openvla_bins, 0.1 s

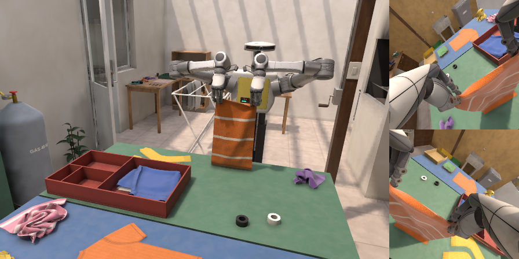R 141 -161 1539, 3 88 48, -29 47 -83, 0, tips 17 41 135, 26 55 136, 9 55 138, -11 51 132. L 320 -140 1489, 3 88 48, 28 -47 84, 0, tips 17 -39 134, 26 -54 136, 2 -52 135, -11 -50 131. Base. Camera 1595, 2 -94 -34

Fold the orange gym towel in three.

127 133 124 127 128 128 0 128 128 128 128 128 128 128 128 128 128 128 128 126 134 124 127 128 128 0 128 128 128 128 128 128 128 128 128 128 128 128 128 128 128
